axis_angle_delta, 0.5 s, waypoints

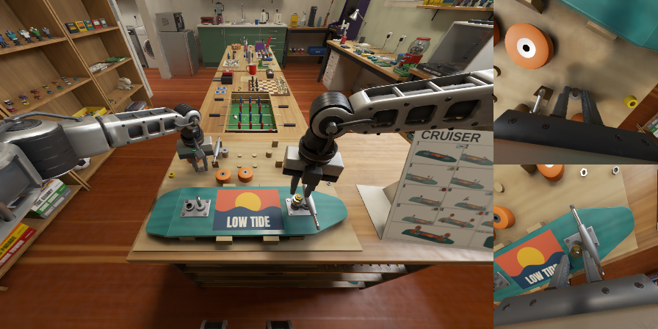R 372 -138 123, 0 0 -100, -22 -98 0, 25. L 547 168 24, 0 0 -100, -21 98 0, 24. Base. Head 0 45. Camera 122 0 467, 71 0 -71, 0 -100 0

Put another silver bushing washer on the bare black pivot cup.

right position: 0.0 0.0 0.0
left position: -11.9 -2.4 9.8; rotation: 0.00 0.00 -1.00 24.9; gripper: 2.1
base: 0.0 0.0 0.0
head: -0.1 -0.1
